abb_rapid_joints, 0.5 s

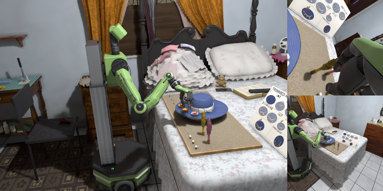R joints 20 44 122 -108 26, 481 -449 194, -3 -43 -90, 81 -54 23, 19, tips 15 23 124, 15 71 125, 6 44 74, -10 40 66. Torso joints 534. Base. Camera 60 -1944 872, 9 93 -36, 99 -12 -7
MoveAbsJ [19.8,43.7,121.5,-107.6,26.0], vmax, fine, tool0;
g_MoveTo 18.9;
Set_thumb [15.0,23.2,124.3];
Set_index [15.1,70.6,125.3];
Set_middle [6.3,43.6,73.9];
Set_ring [-10.0,39.9,66.0];
Set_torso [534.0];
Set_base [0.0,0.0,0.0];

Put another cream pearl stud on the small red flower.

MoveAbsJ [17.7,52.4,102.6,-100.6,39.0], vmax, fine, tool0;
g_MoveTo 19.0;
Set_thumb [14.4,22.9,124.3];
Set_index [15.0,70.7,125.2];
Set_middle [6.3,43.6,73.7];
Set_ring [-10.0,40.0,65.7];
Set_base [0.2,0.0,0.0];
